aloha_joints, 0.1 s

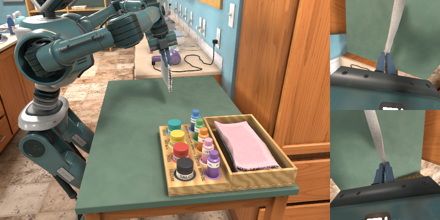R joints 110 24 -95 98 -82 84 -18, 472 -40 198, 22 6 -97, 97 3 22, 5. L joints 113 46 -98 109 -82 84 -26, 466 169 198, 23 -6 -97, -97 -3 -23, 5. Torso joints 373. Base. Camera 358 -1107 522, 8 89 -45, 99 -10 -2
[1.976, 0.800, -1.707, 1.897, -1.433, 1.471, -0.455, 0.04, 1.926, 0.415, -1.649, 1.713, -1.438, 1.468, -0.308, 0.04, 0.373, 0.000, 0.000, 0.000]

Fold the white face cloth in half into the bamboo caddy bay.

[1.955, 0.691, -1.700, 1.782, -1.467, 1.447, -0.450, 0.05, 1.915, 0.460, -1.656, 1.646, -1.467, 1.462, -0.419, 0.04, 0.373, 0.000, 0.000, 0.000]
